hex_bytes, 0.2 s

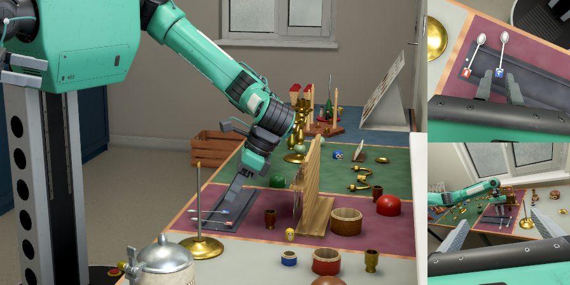R -352 202 1239, 96 23 17, 14 12 -98, 110. L 36 507 1359, -47 88 2, 6 1 100, 24. Camera 566, 0 27 96, 100 1 0

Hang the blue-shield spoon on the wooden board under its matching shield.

8008008008008008000007AE8148C38098057E5C8A
